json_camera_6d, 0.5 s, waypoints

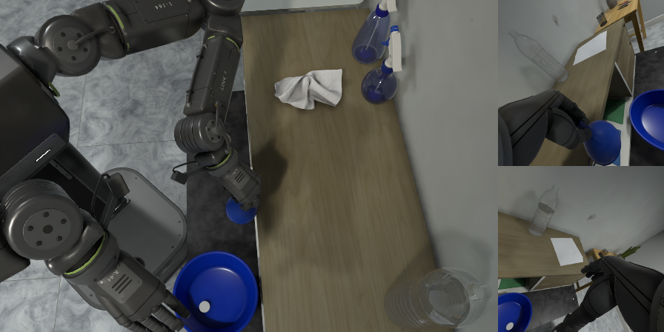R -127 172 527, 2 40 91, 75 60 -28, 81, tips 13 -10 103, 18 89 104, 3 90 105, -11 90 102, -24 88 86. L -16 78 812, 1 42 91, -80 -54 26, 5, tips 13 -29 104, 18 -47 106, 4 -47 105, -10 -41 103, -23 -42 92. Camera 1174, -2 -40 -91
{"right": {"position": [-0.127, 0.172, 0.527], "rotation": [0.657, -0.694, 0.294, 0.754, 0.595, -0.278], "gripper": 0.081, "thumb": [0.013, -0.010, 0.103], "index": [0.018, 0.089, 0.104], "middle": [0.003, 0.090, 0.105], "ring": [-0.011, 0.090, 0.102], "little": [-0.024, 0.088, 0.086]}, "left": {"position": [-0.016, 0.078, 0.812], "rotation": [-0.603, 0.728, -0.326, -0.797, -0.544, 0.262], "gripper": 0.005, "thumb": [0.013, -0.029, 0.104], "index": [0.018, -0.047, 0.106], "middle": [0.004, -0.047, 0.105], "ring": [-0.010, -0.041, 0.103], "little": [-0.023, -0.042, 0.092]}}

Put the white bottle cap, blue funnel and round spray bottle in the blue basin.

{"right": {"position": [-0.127, 0.172, 0.527], "rotation": [0.657, -0.695, 0.293, 0.754, 0.595, -0.279], "gripper": 0.081, "thumb": [0.013, -0.010, 0.103], "index": [0.018, 0.089, 0.104], "middle": [0.003, 0.090, 0.105], "ring": [-0.011, 0.090, 0.102], "little": [-0.024, 0.088, 0.086]}, "left": {"position": [-0.071, 0.179, 0.887], "rotation": [-0.726, 0.623, -0.290, -0.687, -0.648, 0.328], "gripper": 0.000, "thumb": [0.014, -0.041, 0.100], "index": [0.017, -0.040, 0.103], "middle": [0.004, -0.042, 0.103], "ring": [-0.010, -0.041, 0.103], "little": [-0.023, -0.042, 0.092]}}
